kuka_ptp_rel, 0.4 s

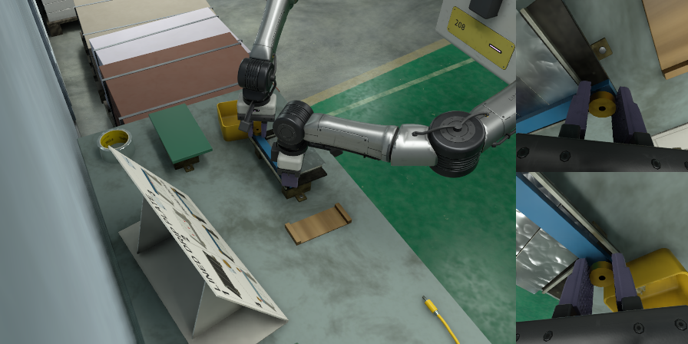R joints 97 19 -126 71 -71 60 166, 626 -149 945, 0 0 -100, 86 -52 0, 24. L joints 76 11 -87 63 -102 84 -166, 624 38 941, 0 0 -100, 62 79 -1, 27. Torso joints 387. Base. Camera 1030 737 1806, -29 -63 -72, -90 43 -1

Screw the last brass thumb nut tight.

R: PTP_REL {A1 0.02, A2 0.05, A3 -0.02, A4 0.09, A5 -0.02, A6 -0.01, A7 0.03}
R: GRIP(39.2)
L: PTP_REL {A1 -0.02, A2 0.00, A3 0.01, A4 0.06, A5 -0.01, A6 0.01, A7 0.07}
L: GRIP(39.2)
